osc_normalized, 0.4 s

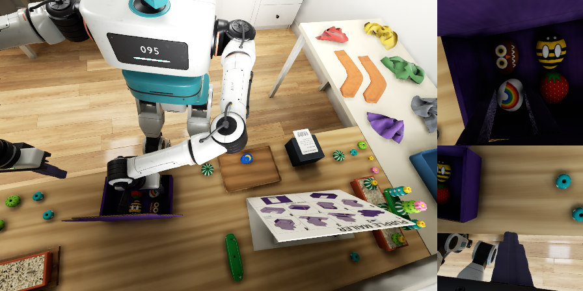R 435 -290 132, -2 17 -98, 9 -98 -17, 0. L 450 -3 36, -2 16 -99, 10 -98 -16, 44. Base. Camera 589 163 819, -41 8 -91, -5 99 11

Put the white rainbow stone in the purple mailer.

[0.000, 0.000, 0.000, 0.000, 0.000, 0.000, 1.00, -0.002, 0.002, -0.054, 0.000, 0.003, 0.003, 0.05, 0.000, 0.000, 0.000]
